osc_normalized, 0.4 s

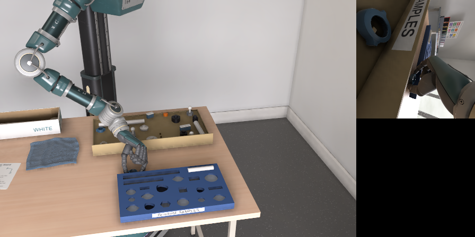R 334 -332 753, 28 -64 -71, 91 40 0, 23, tips 15 20 124, 15 73 125, 6 44 75, -10 40 66, -21 39 60. Base. Camera 1059 -1209 1600, -46 74 -49, 85 52 0

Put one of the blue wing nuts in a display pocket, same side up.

[-0.002, 0.001, 0.010, 0.000, 0.000, 0.000, 0.89, 0.006, 0.055, -0.011, 0.007, -0.058, -0.010, 0.001, 0.000, -0.020, 0.001, 0.004, -0.016, 0.001, 0.000, -0.021, 0.000, 0.000, 0.000]
